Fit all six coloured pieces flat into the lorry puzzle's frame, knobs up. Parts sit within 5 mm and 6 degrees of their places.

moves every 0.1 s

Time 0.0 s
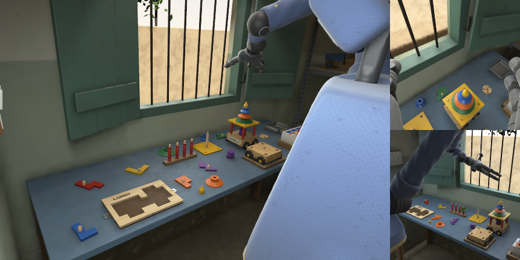C521 R566540585504547588600502494152t500408677i515590678m485590678e650445512

R501503502
hold
hold
hold
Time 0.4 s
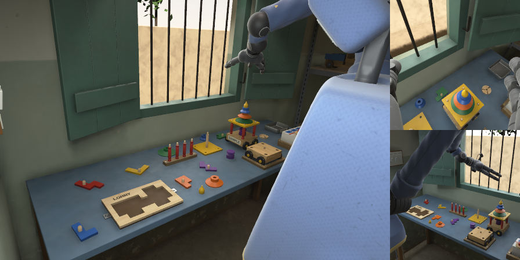C521 R566541585504548588600502494152t500408677i515590678m485590678e651446512

R499501502
hold
hold
hold
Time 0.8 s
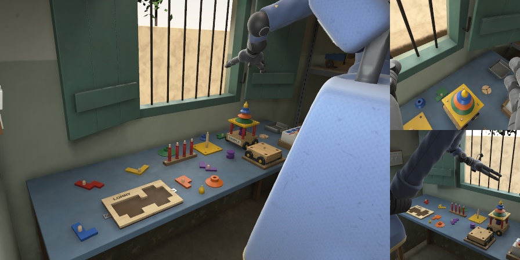C521 R566541585504548588600502494152t500408677i515590678m485590678e651445512

hold
Rt500501500i500499500m500499500
R500503501499499501500t500509500i500491500m500491500
R501504501498497502500t500512500i500488500m500488500
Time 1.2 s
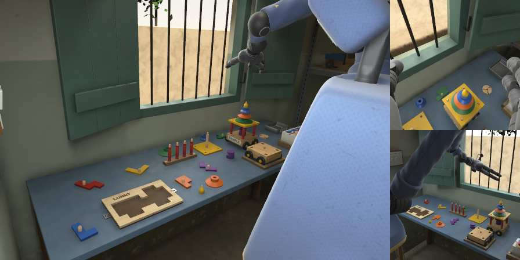C521 R566541584503548588600503495147t500414677i515584679m485584679e651446512

R503506500497493504500t500511499i500489499m500489499
R505508498496490506500t500508499i500490499m500490499
R507509497495489507500t500506500i500489500m500489500e573521483
R507510497494488508500t500506500i500488500m500488500e573528483
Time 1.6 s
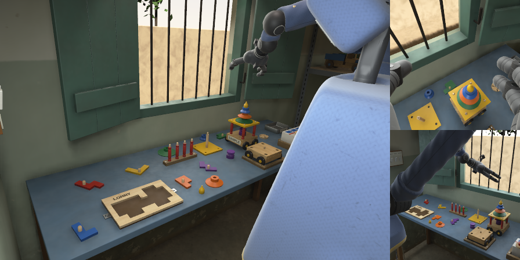C521 R568544583488553584599510508122t500425677i515569678m485569678e672456514

R504509497495488508500t500506500i500488500m500488500
R501510497495488508500t500507500i500488500m500488500
R498511498495488507500t500508500i500488500m500488500
R497511498496489507500t500509500i500488500m500488500
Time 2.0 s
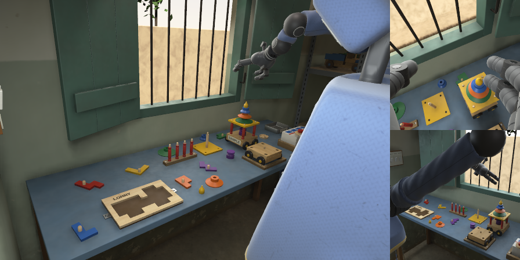C521 R570547581468556576595522523098t500434677i515554678m485554678e696477517

R498510498497490507500t500509500i500488497m500488497
R499509497497490507500t500509500i500488491m500488491
R500508497497491506500t500510500i500487485m500487485
R499507498497493505500t500510500i500488486m500488486
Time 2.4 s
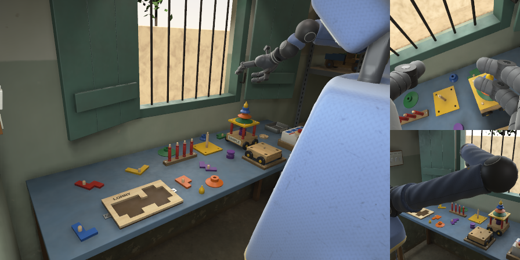C521 R569551579454556569588532534068t500446677i515537666m485537666e713503521

R498505499498495503500t500511495i500489491m500489491
R496504499499496503500t500512489i500490497m500490497
R496505500499497502500t500512484i500490499m500490499
R497505500498497502500t500512487i500488500m500488500
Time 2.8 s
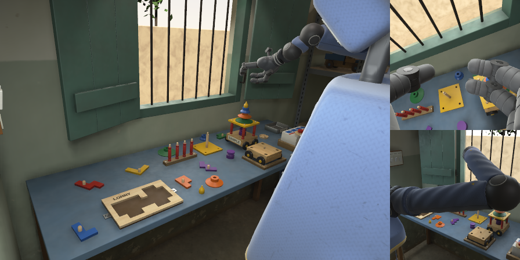C521 R569552578448555565585535538039t500462663i515524660m485524660e717518523

R497503500498496502500t500509493i500495500m500495500
R497503500499496503500t500507498i500495500m500495500e506568511
R497503500499497503500t500505500e496576519
R495504499499497503500t500505500
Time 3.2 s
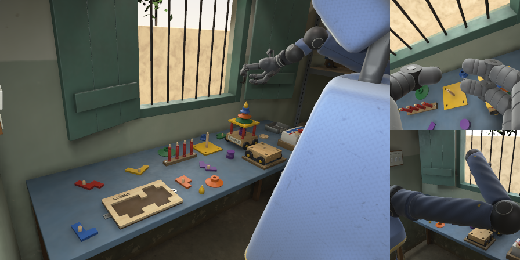C521 R569554577442554561582540542024t500471659i515518660m485518660e718541529

R492504498498496502500t500508500e481569522
R492505498498496503500e485556513
R494504498498496503500t500506500e490545506
R496506497498496503500t500501499i500499499m500499499e489548505
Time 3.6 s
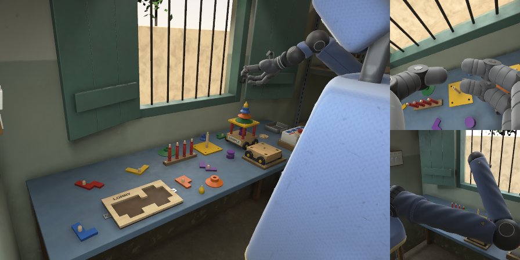C521 R567555575436553556577544546016t500479659i515518660m485518660e712564534

R496507498498495503500t500503498i500497499m500497499e488545504
R496506498498495503500t500500499i500499500m500499500e492537501
R494508495497493505500t500503499i500498499m500498499e494537496
R489514490495490508500t500501501i500501500m500501500e497546489
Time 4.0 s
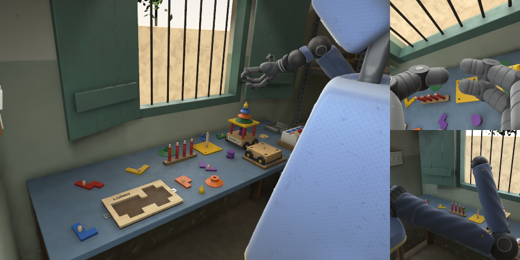C521 R565558572428550548570550551012t500481658i515516659m485516659e708582535

R483520485492487509500e497549487
R478523482491487508500e493545490
R472524479490487507500e483542497
R466526476489488504500e484524502
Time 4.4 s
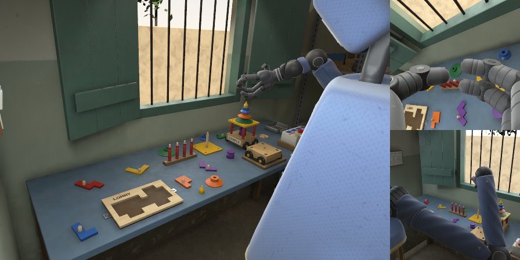C521 R556568562417547528555564554013t500481659i515517660m485517660e704600531

R463527474488490500500e490502507
R465524475489493497500
R468521477490495496500
R474518481491497495500
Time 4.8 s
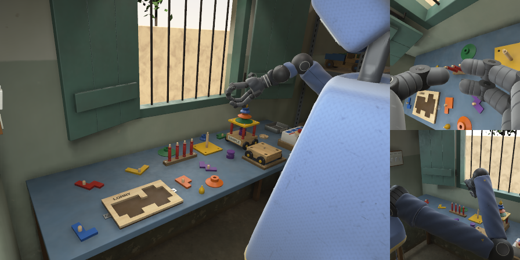C521 R542578551417555513553569549013t500481659i515517660m485517660e700595536

R481514486493498495500e505460510
R486511490496499496500e505466507
R487510491496500496500
R487510492496500496500
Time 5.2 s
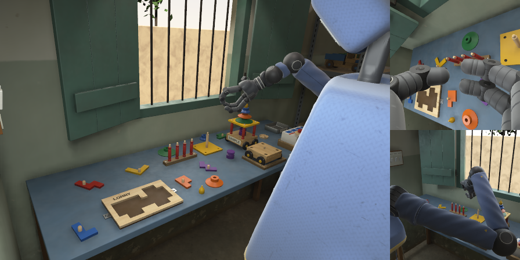C521 R536582545421561509558568545013t500481659i515517660m485517660e696587542

R486511492496500496500
R486512491496500495500
R485513489496500494500
R485513489497500493500
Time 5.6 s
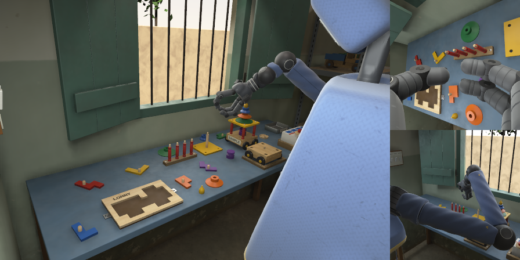C521 R530587540426567505562566542013t500481659i515517660m485517660e684590548

R484513488497501493500
R484512487497501493500e467486520
R485512488497501493500e476474518
R487511488497501493500e480464517
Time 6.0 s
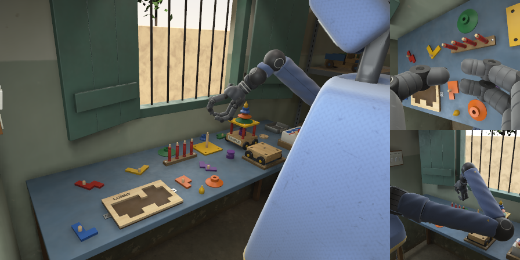C521 R524592534433574504570561538013t500481659i515517660m485517660e670589555

R487511488498501493500e481461517
R487512488498501493500e477461517
R486512489498501493500e476461516
R486512489498501493500e474462515
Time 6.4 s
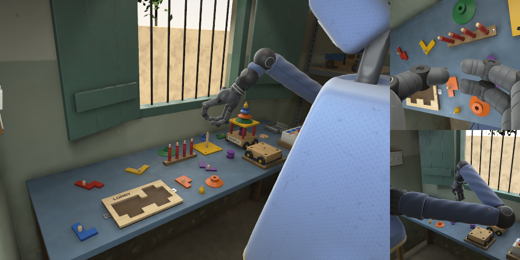C521 R519597529441581504576554536013t500481659i515517660m485517660e662577560

R486513488498501493500e471458513
R487513488498502492500e469458513
R487512488499502493500e466459512
R487514487499502493500e464461511
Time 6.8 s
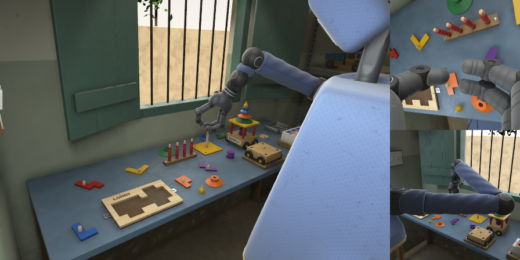C521 R514603523450586505583546533013t500481659i515517660m485517660e651564565

R486514487499502492500
R484515484500502490500e450449510
R484519482500503489500e444443507
R482519481500504488500e437437504
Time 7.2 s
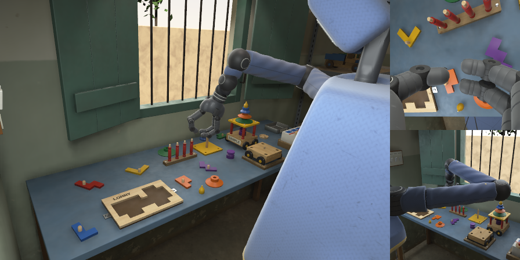C521 R508609516462592507589534529013t500481659i515517660m485517660e635550568

R481521479501504487500e426440499
R480525477502504486500e418442494
R481526476503504486500e414443488
R482526477504505486500e411448482
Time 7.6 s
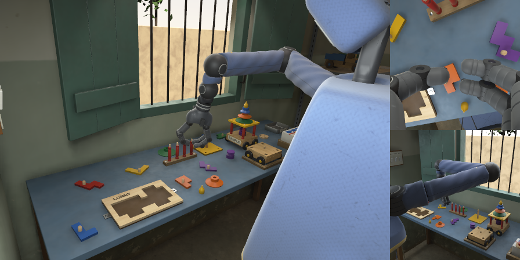C521 R501619507482597512596515525013t500481659i515517660m485517660e606532566

R484526477504505487500e411452475
R485528478505504487500e408458469
R487528478505504488500e409464464
R489528478505504489500e412468459
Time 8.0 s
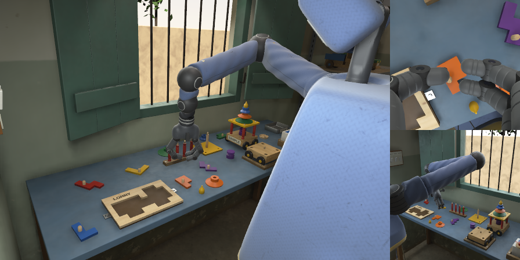C521 R494630497501598521598495518013t500481659i515517660m485517660e575519556

R492528481505503491500e419465455
R495525488504502493500e433467457
R498519494e452474466
R500512499500500499500e468483476
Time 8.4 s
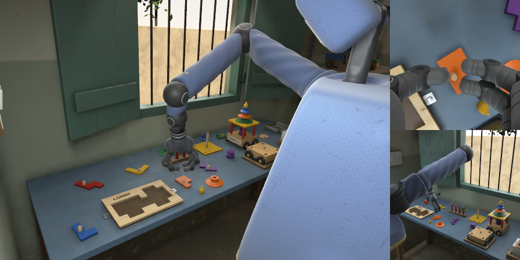C521 R493639492510596526598486515013t500481659i515517660m485517660e556509544

R500506501
hold
hold
hold
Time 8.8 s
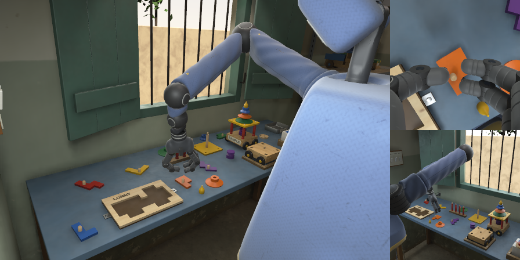C521 R493640492509596526598486515013t500481659i515517660m485517660e555509543

hold
R499502502
R499503503
R499504503
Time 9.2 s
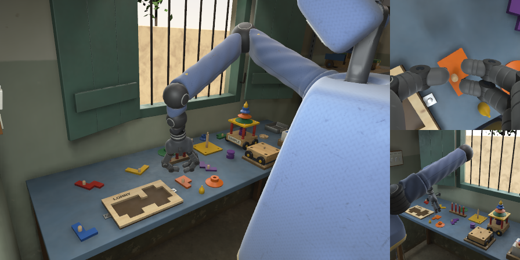C521 R493640492509596526598486515013t500481659i515517660m485517660e555509544

R499503503
hold
hold
R502507499e477489482
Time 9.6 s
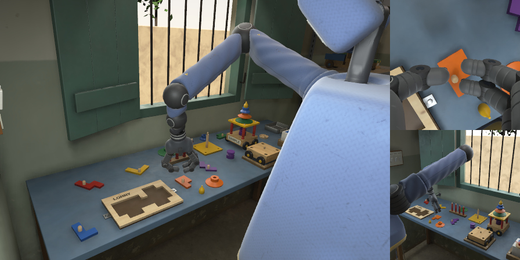C521 R493640493509596526598486515013t500481659i515517660m485517660e555509544

R504512497e475486480
R505516496e472484477
R505518497e471483475
R503519498e471484475
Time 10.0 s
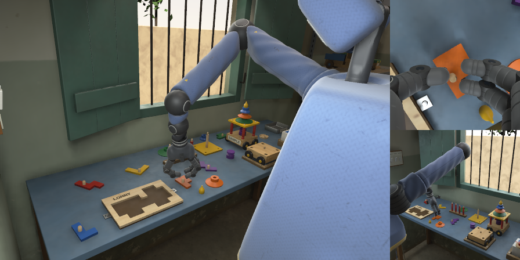C521 R495647491510596526598486515013t500481659i515517660m485517660e551506540

R501516500t500504500i500496500m500496500e473487477
R500511501t500505500e477491481
R500507502t500505500i500496500m500496500
Rt500504500i500496500m500496500
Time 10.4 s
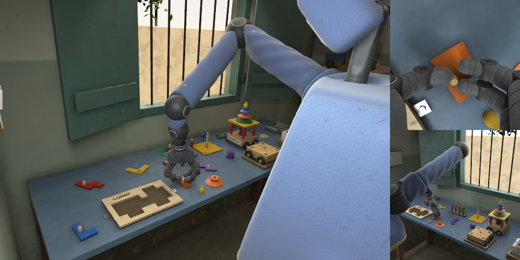C521 R495650490509596526598486515005t500485659i515513660m485513660e548505538

Rt500499500i500496500m500501500
Ri500496500m500501500
Rt500500499i500501500m500499500
Rt500503499i500500499m500497500
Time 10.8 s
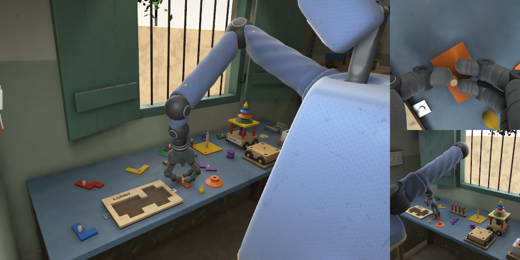C521 R495650491509596526598486515005t500485658i515510660m485514660e548505538

Rt500505498i500499499m500496499
R500502501t500504498
R501502501m500496498
hold
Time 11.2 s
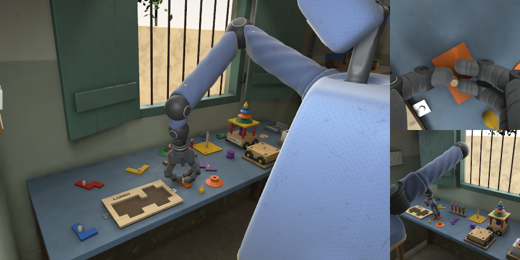C521 R495650490509596526598486515002t500486658i515509659m485513660e548505538

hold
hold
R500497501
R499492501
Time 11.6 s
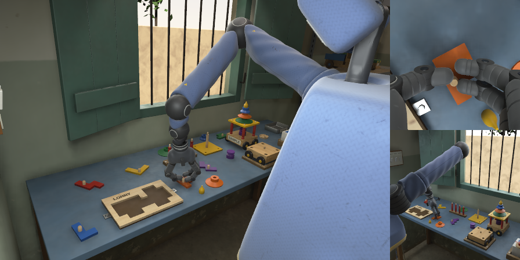C521 R496649490509596526598486515002t500486658i515509659m485513660e549504538

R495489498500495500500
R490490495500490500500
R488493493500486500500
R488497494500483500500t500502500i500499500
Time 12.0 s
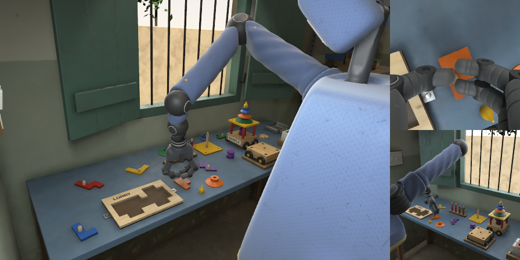C521 R492645488505596527594486530000t500489657i515509659m485510659e548501536

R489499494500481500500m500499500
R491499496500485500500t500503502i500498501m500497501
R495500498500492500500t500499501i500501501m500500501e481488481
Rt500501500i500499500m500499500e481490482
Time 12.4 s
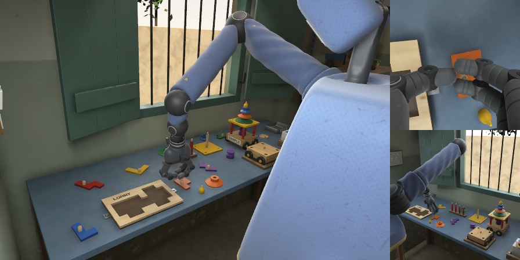C521 R489644486501596528588486546000t500490658i515508659m485509659e547499534

Rt500502498i500497499m500498499
R501501501i500497499
R500498501t500498500i500502500m500502500
R501494502t500493501i500508501m500507501
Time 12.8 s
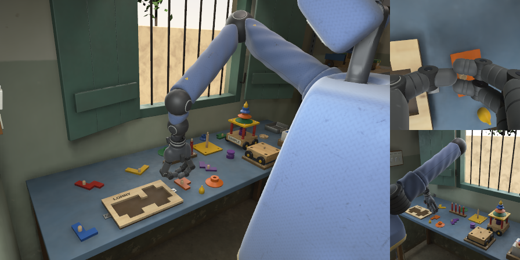C521 R489643485501596528588486546000t500490657i515507659m485508659e547498534

R504490503500502500500t500490502i500511501m500510501
R508490505500504500500
R511497506500504500500
R511505506499503500500
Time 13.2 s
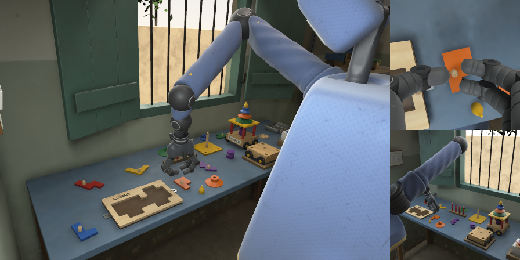C521 R493640487502596528590486542013t500482659i515517660m485517660e551496535

R507509505499502500500
R502508503
hold
hold
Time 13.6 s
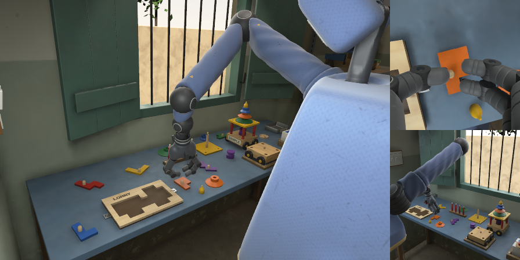C521 R494642487502596527590487541013t500481659i515517660m485517660e551498537

hold
hold
hold
hold
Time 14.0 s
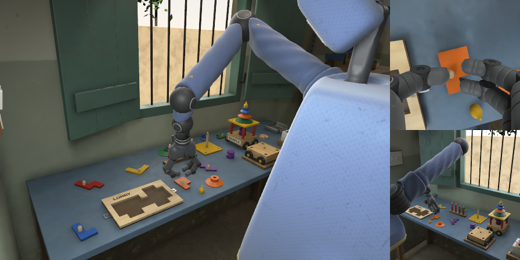C521 R494642487502596527590486541013t500481659i515517660m485517660e551498537

R500501502
hold
R500502502
hold
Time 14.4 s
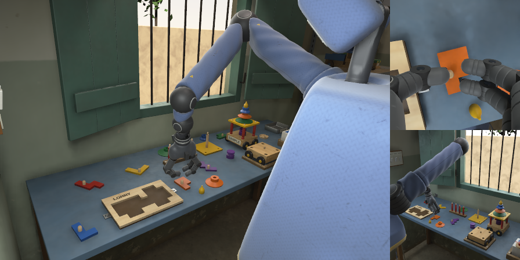C521 R494642488502596527590486541013t500481659i515517660m485517660e552498537

hold
R499505502
R499509502
R499513502
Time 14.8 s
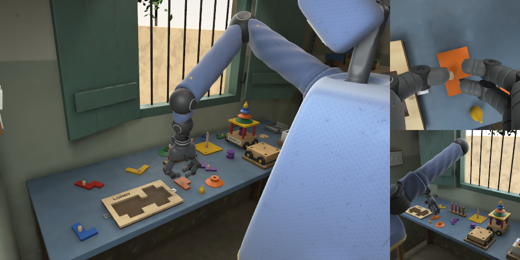C521 R494644488502596527590486541013t500481659i515517660m485517660e551499537

R498514501
R498515501
R499515501500500500500t500506500i500496500m500496500
R500511502t500507500i500495500m500495500e477497483
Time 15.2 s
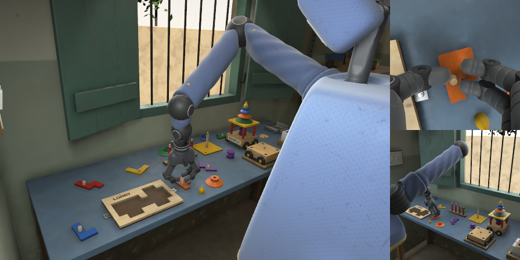C521 R493649488502596527590486541009t500484659i515515660m485516660e548503537

R500507501i500495500m500495500
R500504501t500504500i500495500m500495500
Rt500498500i500495500m500501500
Ri500495500m500501500
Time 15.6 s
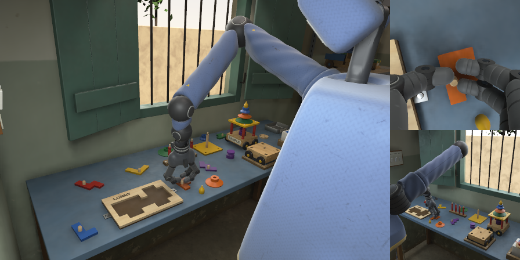C521 R493650488502596528590486541003t500487659i515509660m485514660e548503537

Rt500501499i500500499m500498499
R500502502t500504498i500500499m500496499
R499497501t500505498
R499492501500499500500m500496498
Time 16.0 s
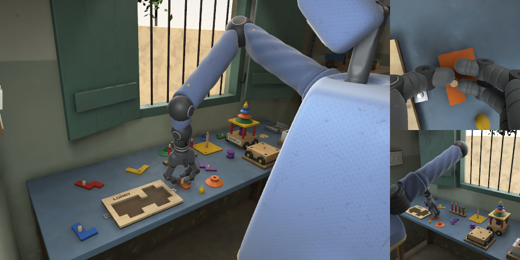C521 R493649488502596528590486541001t500488658i515509659m485514661e548503537

R496489499500495500500m500495498
R492490496500491500500
R489493495500486500500i500499500
R489496494500483500500
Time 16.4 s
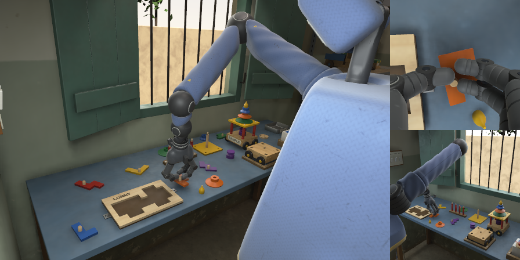C521 R490645486498596528583486554000t500488658i515508659m485514661e548500535

R489499495500481500500
R489499495500481500500e482487481
R490499495499481500500e484487482
R490499495499481500500t500503499i500499499m500497499
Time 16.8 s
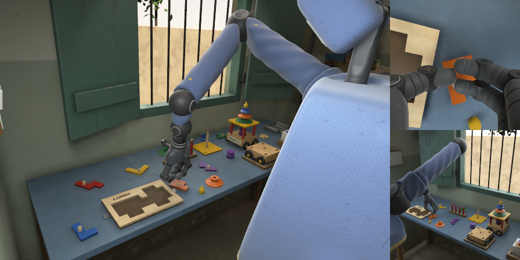C521 R486644482491596526565486575000t500491657i515508659m485509659e548498534

R490499496500481500500
R490500495500482501500m500499500
R493500497500488501500i500499500m500499500
Rt500501500m500499500
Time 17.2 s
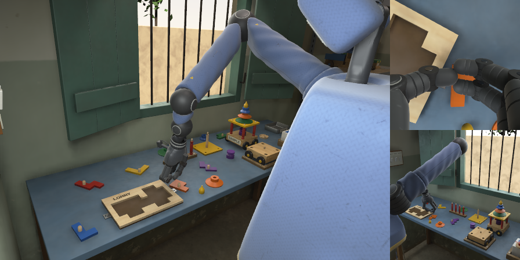C521 R482643480485596524548486587000t500492657i515507659m485508659e549498535

hold
R500502501500500500500i500499500m500499500
R501498501t500499500i500501500m500501500
R500494502t500494501i500505501m500505501
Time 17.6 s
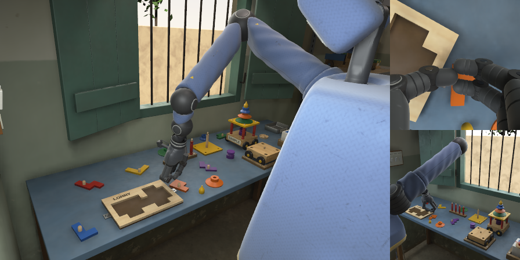C521 R483642480485596524548486587000t500492657i515508659m485508659e549497535

R501491502498502499500t500490501i500509501m500508501
R503491502495504498500t500491501i500509501m500508501
R506494503491507497500
R508499504488509496500
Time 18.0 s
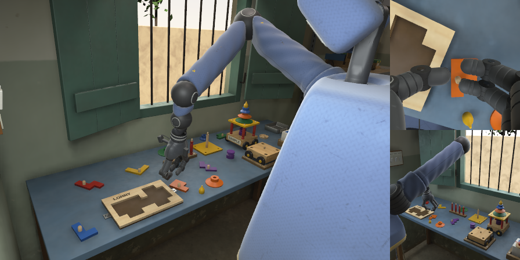C521 R484638480490598517554491584012t500482658i515517660m485517660e555496538

R509504504488510495500
R508506504488509495500
R507506503490508495500
R507507503492506496500
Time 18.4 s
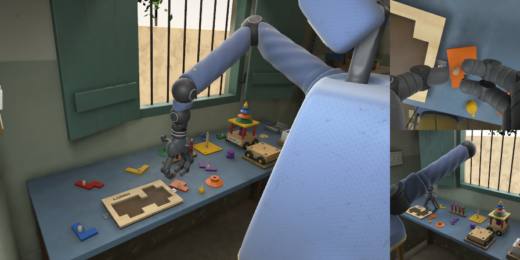C521 R488640481498600503564499577013t500482658i515517660m485517660e563502545

R505508502495504498500
R503509502
R502507502
hold
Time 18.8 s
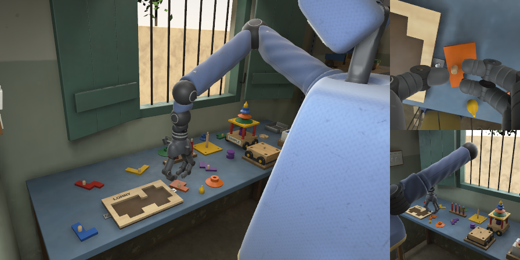C521 R490643481499600500566501575013t500482658i515517660m485517660e565505548

R500502501
Re479488485
hold
hold
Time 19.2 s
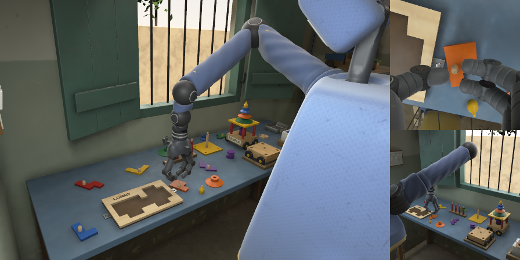C521 R490642481499600500566500575013t500482658i515517660m485517660e565504547

R500506502
R500510502
R500514502
R500515502
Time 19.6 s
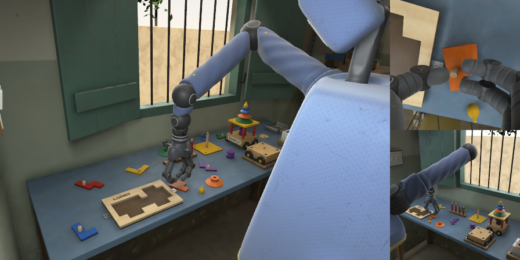C521 R490646481500600500566500575013t500482658i515517660m485517660e564506547

R500516501
R499515501
R499511501
R500507502
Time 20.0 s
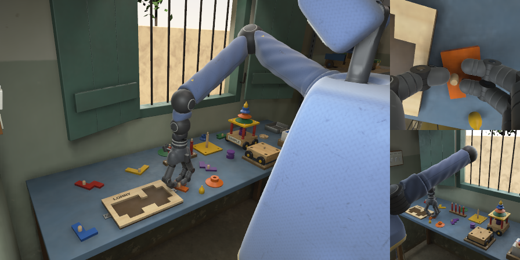C521 R490651481500600500566500575013t500482658i515517660m485517660e562510548

R500503502500500500500
hold
Rt500505500i500496500m500496500
Ri500495500m500495500
